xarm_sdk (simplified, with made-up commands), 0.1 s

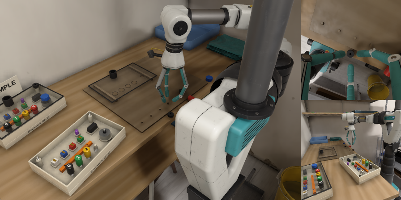R 355 -219 88, -1 7 -100, -10 -99 -7, 29, tips 0 -21 200, 18 11 199, -18 10 200. Base. Camera -127 376 711, 54 -55 -64, -71 -70 0
arm.set_servo_cartesian([355.5, -219.2, 88.4, -176.2, 0.7, -5.4])
arm.set_gripper_position(140)
arm.move_thumb(0.0, -20.6, 199.9)
arm.move_index(18.3, 10.6, 199.3)
arm.move_middle(-18.0, 10.1, 199.7)
base.move(0.0, 0.0, 0.0)

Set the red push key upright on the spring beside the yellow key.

arm.set_servo_cartesian([349.9, -293.7, 81.5, -178.1, 0.5, -2.7])
arm.move_thumb(0.0, -20.2, 199.9)
arm.move_index(17.4, 9.9, 199.3)
arm.move_middle(-17.8, 10.5, 199.7)
base.move(0.0, 0.1, 0.0)
